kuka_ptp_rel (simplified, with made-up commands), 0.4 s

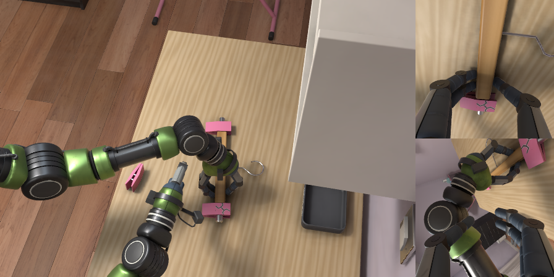R joints -6 -10 122 68 -24 132, 575 -62 190, 69 55 -46, -52 -7 -85, 36, tips 0 -27 146, 12 26 147, -12 26 147. L joints -23 40 54 20 -58 158, 686 -83 20, -6 -7 -100, 74 -67 0, 26, tips 0 22 146, 12 -21 147, -12 -21 146. Torso joints 557. Base. Camera 206 -619 1308, 36 44 -82, 76 -65 -1

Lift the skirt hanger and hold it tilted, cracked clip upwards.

R: PTP_REL {A1 -0.21, A2 0.09, A3 0.52, A4 -2.50, A5 -0.34, A6 2.34}
L: PTP_REL {A1 0.18, A2 0.21, A3 -0.16, A4 0.49, A5 -0.30, A6 -0.05}
L: GRIP(7.5)
L: SET_thumb({thumb_x 0.0, thumb_y -21.6, thumb_z -9.8})
L: SET_index({index_x 0.0, index_y 13.9, index_z -5.7})
L: SET_middle({middle_x 0.0, middle_y 12.8, middle_z -4.7})
